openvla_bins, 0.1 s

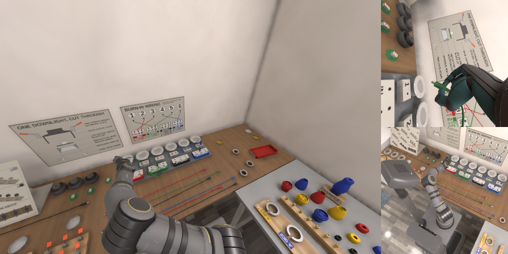R -392 204 749, -6 28 96, -83 -55 11, 2, tips 16 28 90, 15 47 91, 6 38 52. Base. Camera 756, 0 -82 -57

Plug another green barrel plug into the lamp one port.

125 125 133 136 125 116 0 128 128 128 128 128 128 128 128 128 128 128 128
